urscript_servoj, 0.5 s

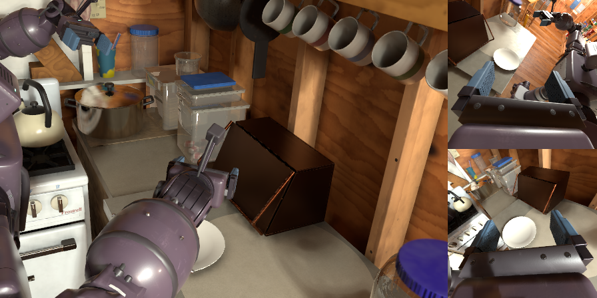R joints -7 99 26 134 -48 16 -24, 484 -254 335, 58 78 -23, 79 -61 -7, 94. L joints -11 89 51 119 -24 62 -27, 409 337 431, 26 -92 -29, -90 -35 28, 94. Torso joints 232. Camera 139 -961 778, 42 79 -44, 89 -44 6
servoj([-0.1276, 1.7286, 0.4556, 2.3421, -0.8457, 0.2835, -0.4230]) # right
rq_move(0) # right
servoj([-0.1944, 1.5512, 0.8970, 2.0823, -0.4207, 1.0826, -0.4729]) # left
rq_move(0) # left
set_torso([0.232])

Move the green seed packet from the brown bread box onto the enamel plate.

servoj([0.0391, 1.7608, -0.0463, 2.3741, -0.9435, 0.0158, -0.5832]) # right
servoj([-0.1944, 1.5505, 0.8985, 2.0827, -0.4210, 1.0831, -0.4720]) # left
